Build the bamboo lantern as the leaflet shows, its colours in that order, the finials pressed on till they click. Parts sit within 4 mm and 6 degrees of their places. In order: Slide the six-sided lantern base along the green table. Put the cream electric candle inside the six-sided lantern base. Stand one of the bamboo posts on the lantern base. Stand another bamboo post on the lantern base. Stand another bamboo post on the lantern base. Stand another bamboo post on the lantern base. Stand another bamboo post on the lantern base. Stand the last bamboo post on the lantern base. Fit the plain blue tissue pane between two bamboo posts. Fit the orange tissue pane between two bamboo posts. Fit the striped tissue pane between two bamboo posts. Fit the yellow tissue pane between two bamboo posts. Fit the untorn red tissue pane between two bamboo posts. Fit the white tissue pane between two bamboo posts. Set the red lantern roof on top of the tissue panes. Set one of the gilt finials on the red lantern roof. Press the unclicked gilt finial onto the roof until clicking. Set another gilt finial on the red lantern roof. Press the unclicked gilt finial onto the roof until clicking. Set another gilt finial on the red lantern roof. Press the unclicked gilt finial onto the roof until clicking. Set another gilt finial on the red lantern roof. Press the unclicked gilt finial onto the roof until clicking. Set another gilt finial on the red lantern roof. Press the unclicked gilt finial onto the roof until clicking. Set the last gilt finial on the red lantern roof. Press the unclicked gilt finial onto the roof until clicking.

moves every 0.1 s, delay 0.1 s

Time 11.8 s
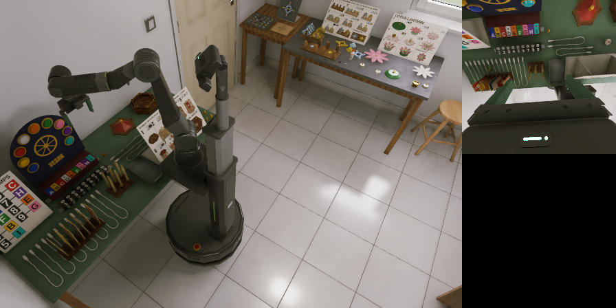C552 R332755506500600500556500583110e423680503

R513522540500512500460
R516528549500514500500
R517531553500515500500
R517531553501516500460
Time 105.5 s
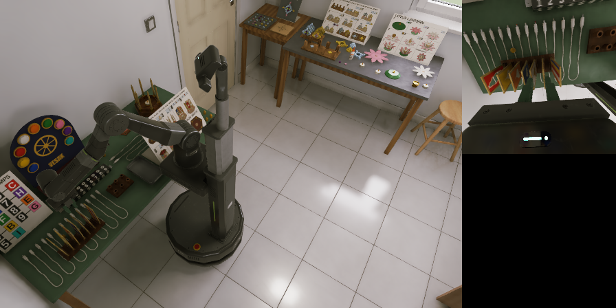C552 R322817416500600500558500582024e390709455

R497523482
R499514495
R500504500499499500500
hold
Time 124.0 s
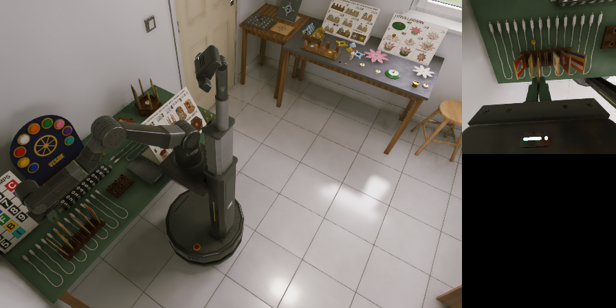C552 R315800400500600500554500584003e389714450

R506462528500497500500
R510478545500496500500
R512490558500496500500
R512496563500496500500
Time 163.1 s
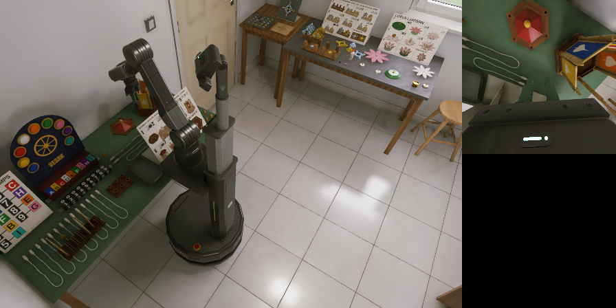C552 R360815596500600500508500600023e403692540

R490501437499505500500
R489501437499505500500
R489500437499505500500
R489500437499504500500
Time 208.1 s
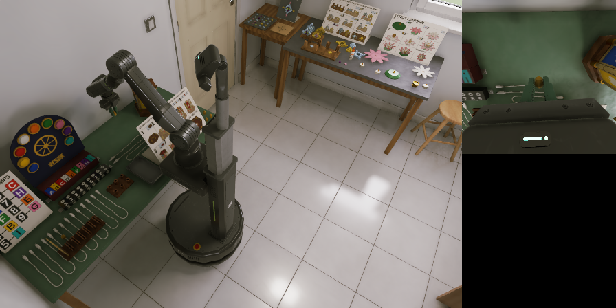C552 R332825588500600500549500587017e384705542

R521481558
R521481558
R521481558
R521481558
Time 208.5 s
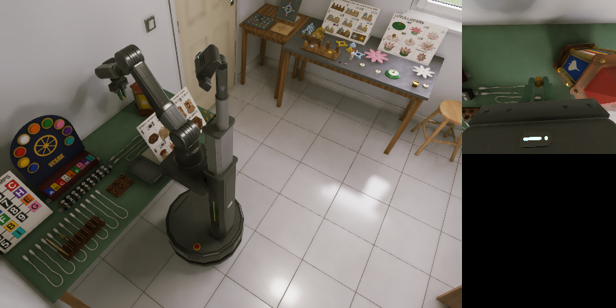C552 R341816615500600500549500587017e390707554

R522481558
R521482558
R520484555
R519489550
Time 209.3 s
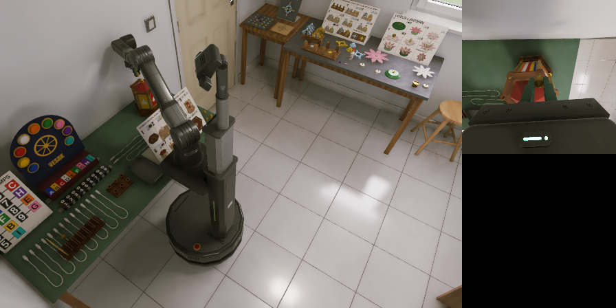C552 R356809657500600500549500587017e395723578

hold
hold
hold
hold
R500499497
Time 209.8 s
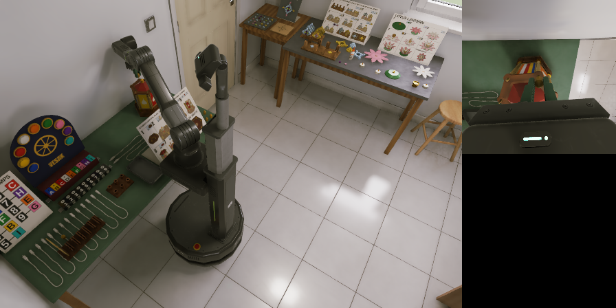C552 R356811658500600500549500587017e395723578

R500499496
hold
hold
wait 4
R500503499
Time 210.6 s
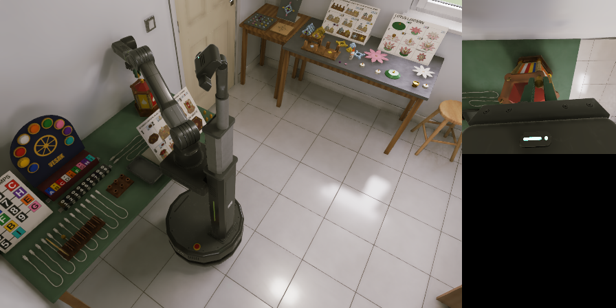C552 R356811657500600500549500587017e395723578

R500507500
R501510500
R501509499
hold
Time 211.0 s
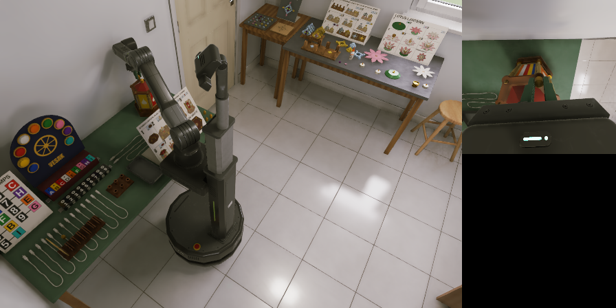C552 R356815658500600500549500587017e394725579

R500500498
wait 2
R500499499500500500510
R500499499500500500509
hold
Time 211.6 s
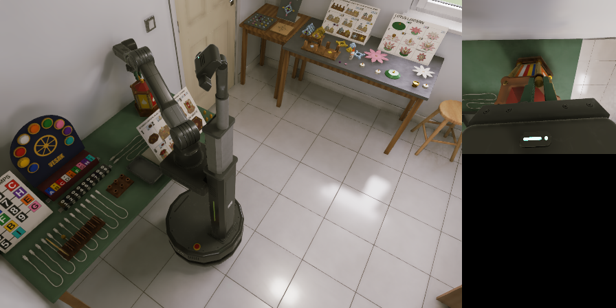C552 R356815658500600500549500587017e394725579

hold
hold
hold
R501497499
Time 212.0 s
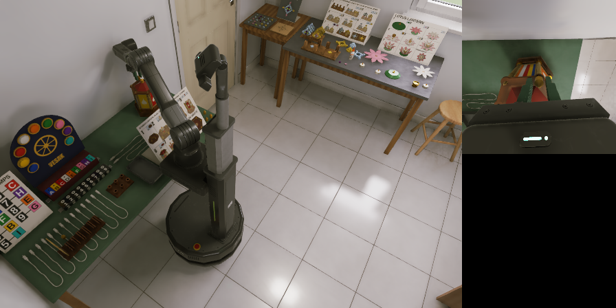C552 R356815658500600500549500587026e394725579

R501486499
R500477498
R500482498
hold
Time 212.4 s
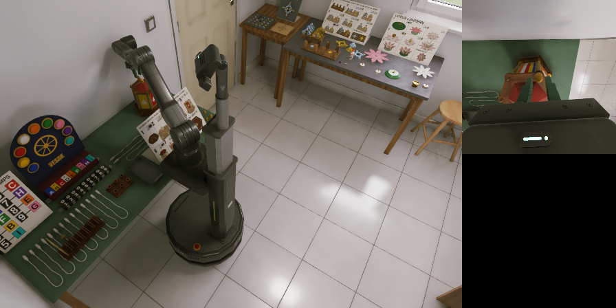C552 R356809657500600500549500587026e395723578

hold
R501500499500500500474
R501499498
hold
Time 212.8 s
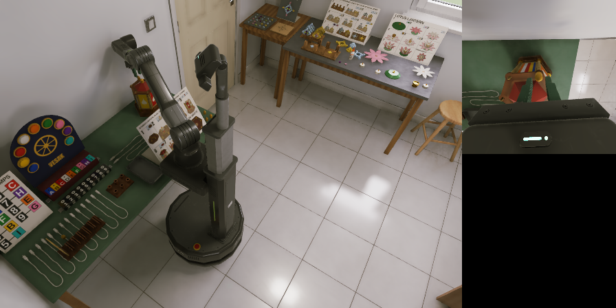C552 R356809658500600500549500587026e395723578

hold
R500499499
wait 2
R500500498
R500502498
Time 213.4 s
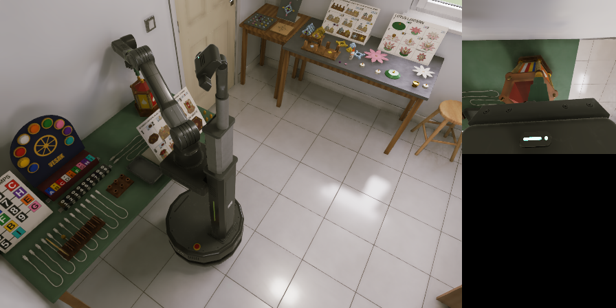C552 R356809658500600500549500587000e395723578

R500502499
R501502499
hold
hold
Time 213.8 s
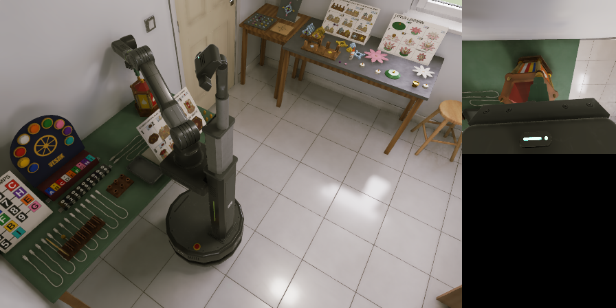C552 R356809658500600500549500587000e395723578

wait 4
R500504499
R500506499
R500508498
R500509498
R501510498
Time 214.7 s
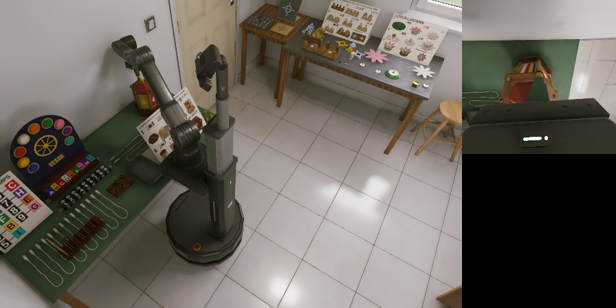C552 R356810658500600501549500587000e395723578

hold
hold
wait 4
R500500498
R500492496499500500533
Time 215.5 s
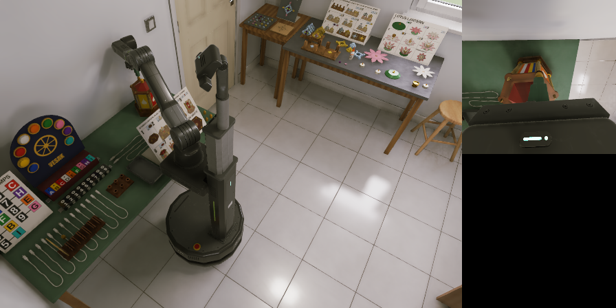C552 R356810657500600500549500587000e395723578

R497486486
R495484470
R490493454
R487503442
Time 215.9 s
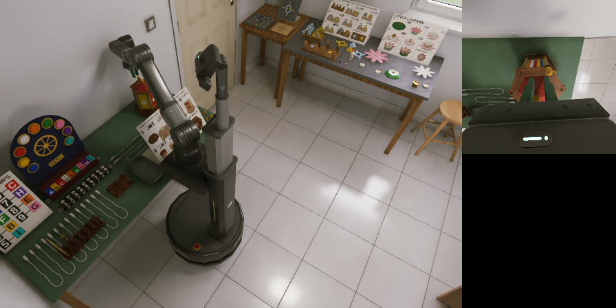C552 R353806646500600500549500587033e395714569

R485507437
R485507437
R486508437
R486508437
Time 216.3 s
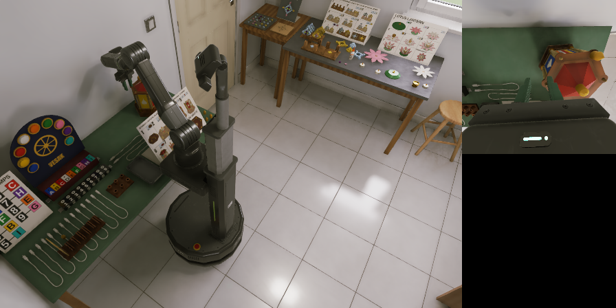C552 R346809618500600500549500587033e395703554

R485507438
R485507438
R486508437
R486508437
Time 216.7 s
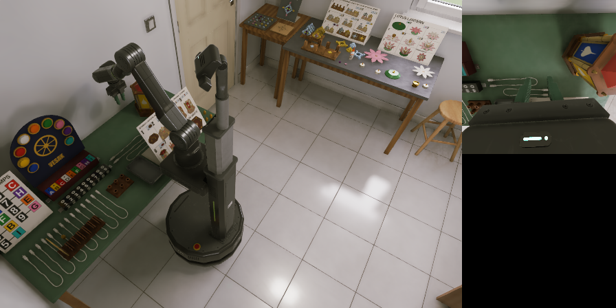C552 R340812594500600500549500587033e394699543

R486507438
R486508438
R486508438
R486508438
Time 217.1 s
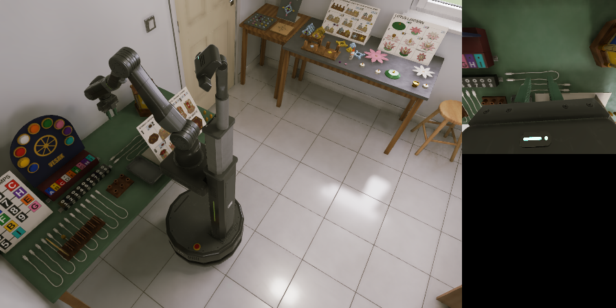C552 R334816566500600500549500587033e392695529

R486508438
R486507438
R486507438
R486508438
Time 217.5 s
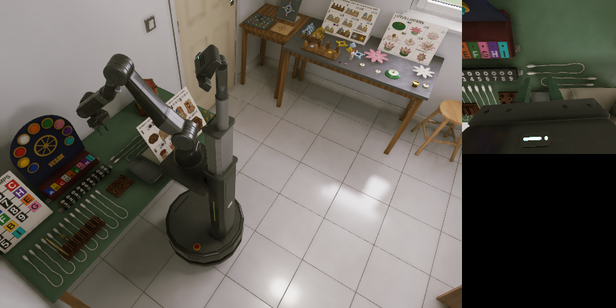C552 R327820534500600501549499587033e388695512

R486508438
R486508439
R486508439
R485508438
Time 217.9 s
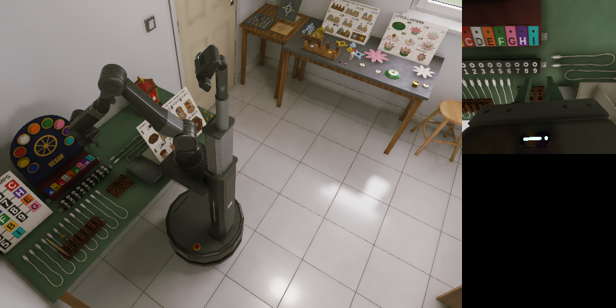C552 R321824510500600501549499587033e385697502

R486507438
R486507439
R485507439
R485507439
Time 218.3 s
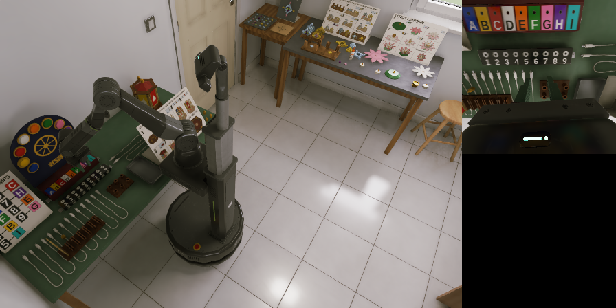C552 R314828482500600501549499587033e381702487

R486508439
R486508439
R486507438
R486507438
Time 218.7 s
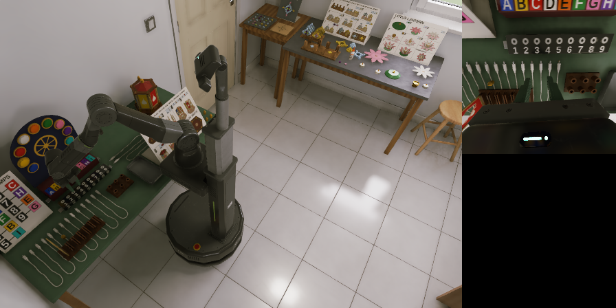C552 R307832451500600501549499587033e376713469

R486508439
R486508439
R486511440
R487516442
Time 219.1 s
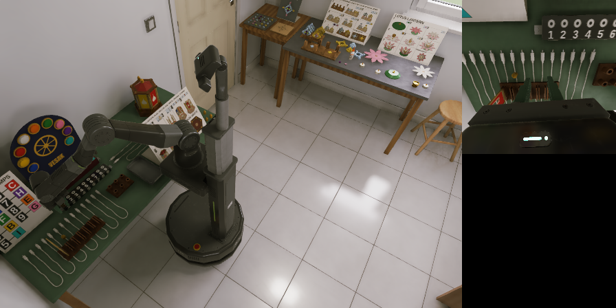C552 R301835427500600501549499587033e374723458

R489530452
R492542464
R495541480
R498532492
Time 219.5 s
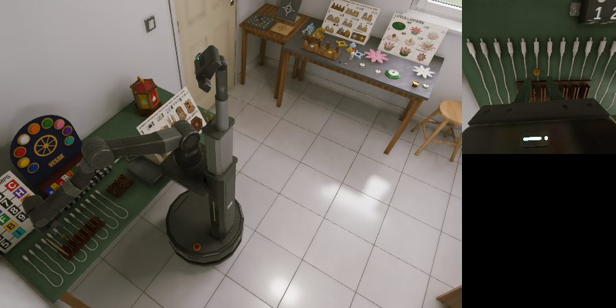C552 R297850407500600501549499587033e370743445

R500517499
R501505501
hold
hold
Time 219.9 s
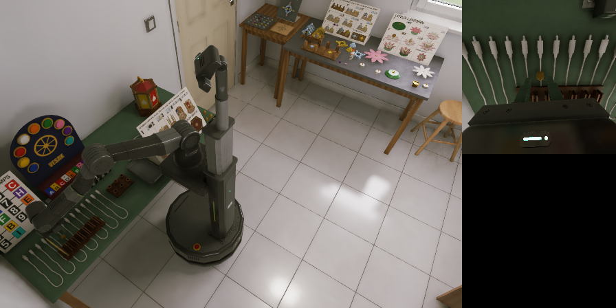C552 R297857406500600500549500587033e368750443

hold
hold
R501499502
R501499503
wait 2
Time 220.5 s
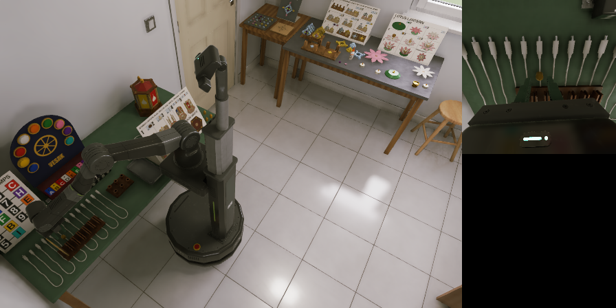C552 R297857407500600500549500587033e368750443

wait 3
R501507500
R502515500
R502519500
R502516500
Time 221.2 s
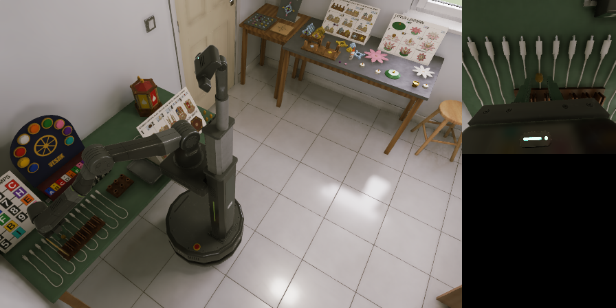C552 R297860407500600500549500587033e367752442

R501509500
R501503500
hold
R501499501500500500467
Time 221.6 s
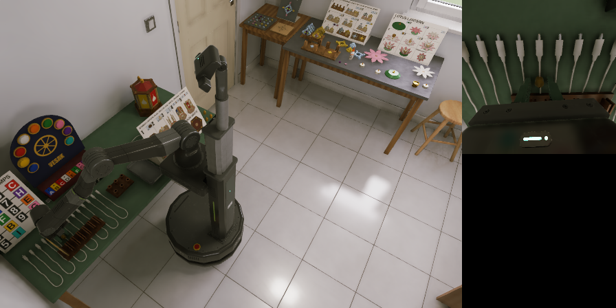C552 R297865406500600500549500587033e367755442

hold
hold
hold
hold
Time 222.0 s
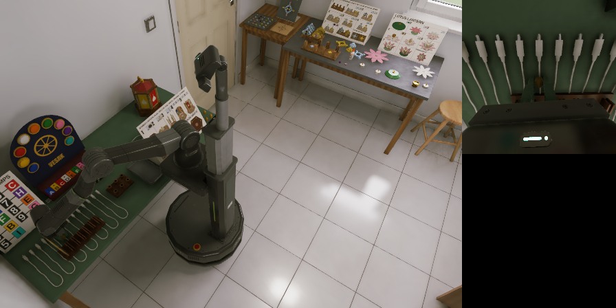C552 R297865406500600500549500587017e367755442

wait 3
R501488500
R501475501
R502460506
R504450515
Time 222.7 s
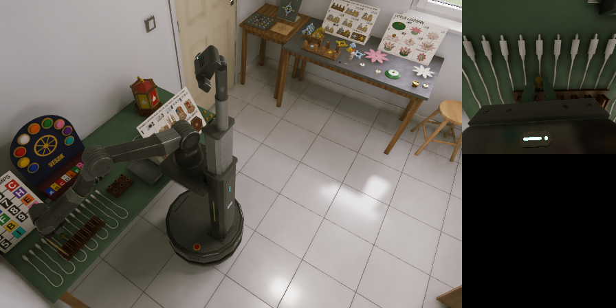C552 R297860406500600500549500587017e368752442

R507452530
R511462544
R512475554
R513485559
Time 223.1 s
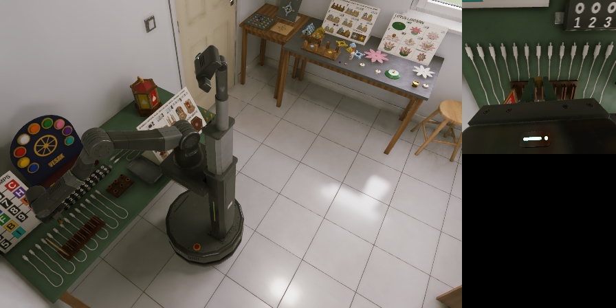C552 R300840419500600500549500587017e372732451

R514490561
R514490561
R514490561
R514490561
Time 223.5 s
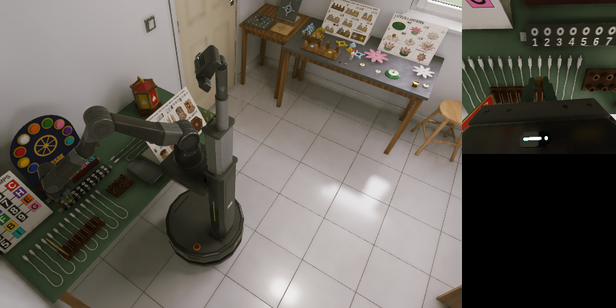C552 R306835449500600500549500587017e375714469

R514491561
R514491561
R515490561
R515490561
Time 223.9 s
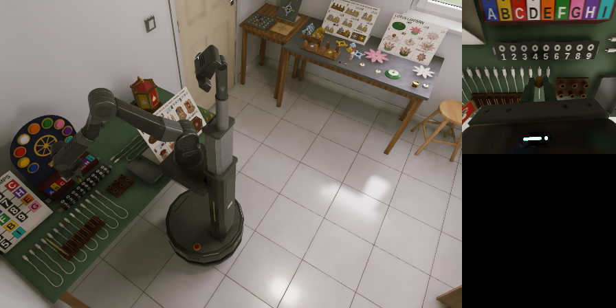C552 R311831473500600499549501587017e377707480

R514490561
R513490561
R514491561
R515491561
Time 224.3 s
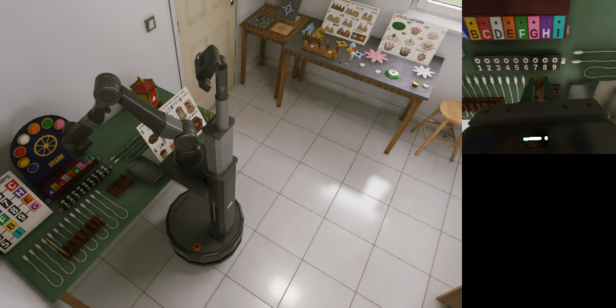C552 R317827500500600499549501587017e381701495

R514490560
R514490560
R514491561
R514491561
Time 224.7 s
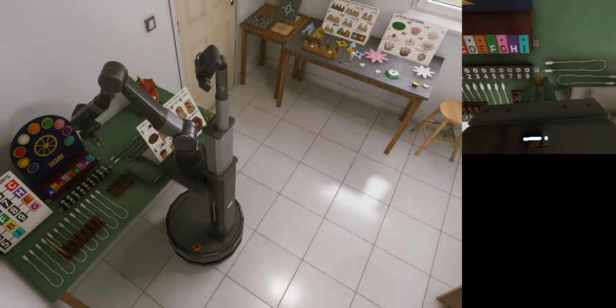C552 R323823530500600499549501587017e385697513

R514490561
R514490561
R514490560
R514491560
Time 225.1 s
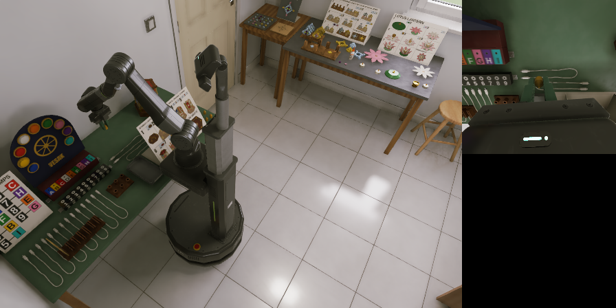C552 R328819554500600499549501587017e387697523

R514491561
R514491561
R514490560
R514490560
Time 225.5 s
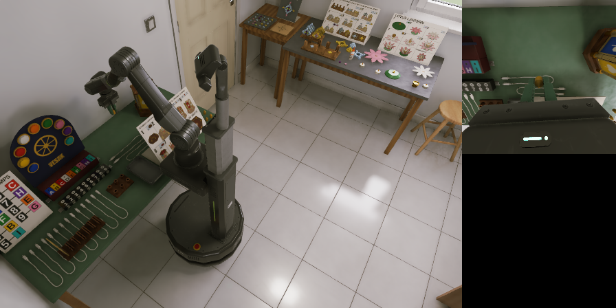C552 R334815582500600499549501587017e390698536

R514491560
R514491560
R514491560
R513490560
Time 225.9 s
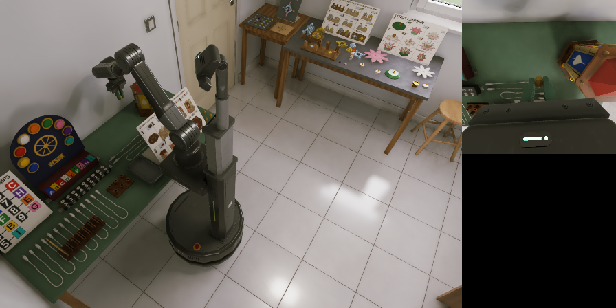C552 R340811612500600499549501587017e392705553

R513490558
R513493554
R510501539
R506508523
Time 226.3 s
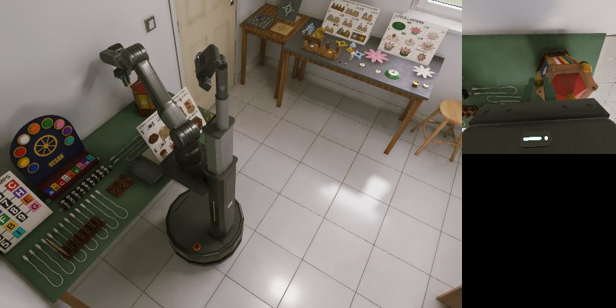C552 R346808637500600499549501587017e392714566

R502507510
hold
hold
hold
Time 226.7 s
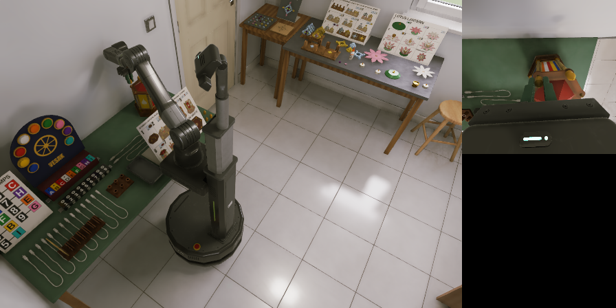C552 R347810642500600500549500587017e392716568

hold
hold
R500499497
hold
hold
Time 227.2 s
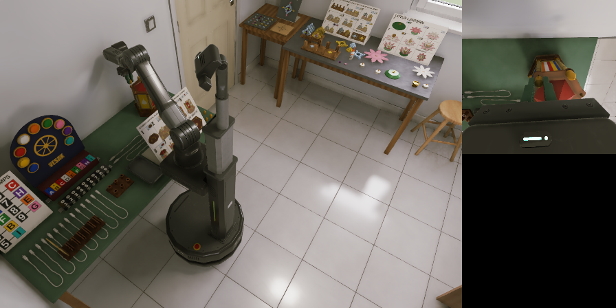C552 R347810641500600500549500587017e392716568

hold
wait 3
R501504498
R501509498
R501510498
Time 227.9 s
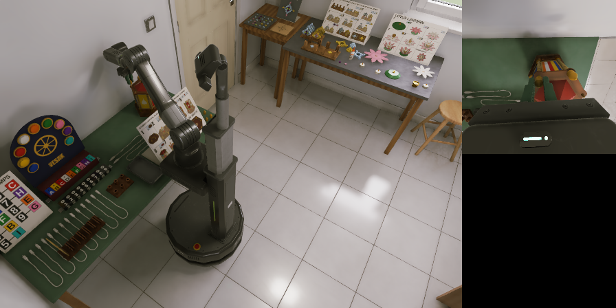C552 R347812641500600500549500587017e392716568

R501509499
R500505499
R500501499
hold
